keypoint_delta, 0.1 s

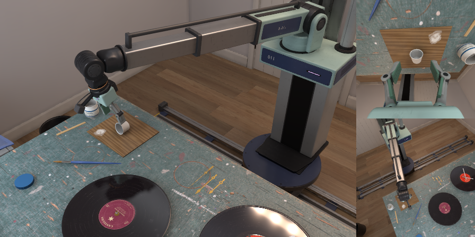R -243 786 1010, 16 97 17, -73 0 68, 70. Camera 879, -2 62 78, 100 3 0

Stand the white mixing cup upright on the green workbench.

R503537506507497508506497507
